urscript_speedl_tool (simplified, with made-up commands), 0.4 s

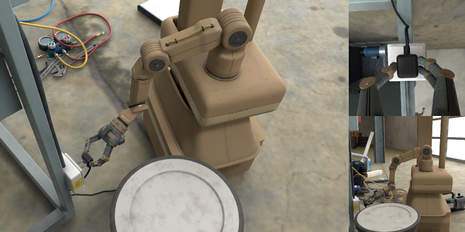R -184 992 597, -63 45 -63, 71 0 -70, 30, tips 0 -21 121, 10 23 123, -10 23 123. Camera 1266, 7 78 62, 100 -9 0

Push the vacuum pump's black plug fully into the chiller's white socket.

speedl(in_tool([-0.003, -0.004, 0.013, 0.00, 0.00, 0.00]), a=5)
rq_move(219)
set_thumb([0.000, 0.000, 0.000])
set_index([0.000, 0.000, 0.000])
set_middle([0.000, 0.000, 0.000])
